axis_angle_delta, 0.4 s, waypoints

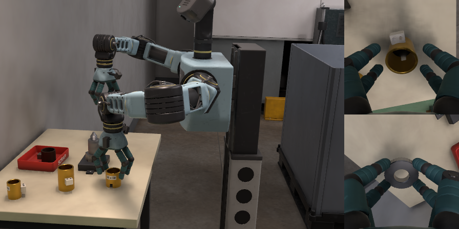R 408 -112 1033, 0 0 -100, 68 73 0, 29, tips 19 -23 130, 19 23 130, -19 25 131, -19 -25 130. L 335 235 899, 0 0 -100, -91 40 0, 60, tips 19 38 131, 19 -38 131, -19 -38 131, -19 38 131. Base. Camera 178 1471 1450, -2 -96 -28, -100 1 3

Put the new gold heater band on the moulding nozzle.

right position: 0.0 0.0 0.0; gripper: 1.4; thumb: -0.1 2.8 -1.1; index: 0.3 -4.3 -2.8; middle: 0.3 -4.4 -2.7; ring: 0.3 4.3 -2.6
left position: 0.0 0.0 -0.2; rotation: -0.58 -0.81 -0.10 0.2; gripper: 5.2; thumb: 0.0 -0.4 0.0; index: 0.0 0.4 0.0; middle: 0.0 0.4 0.0; ring: 0.0 -0.4 0.0
base: 0.0 0.0 0.0
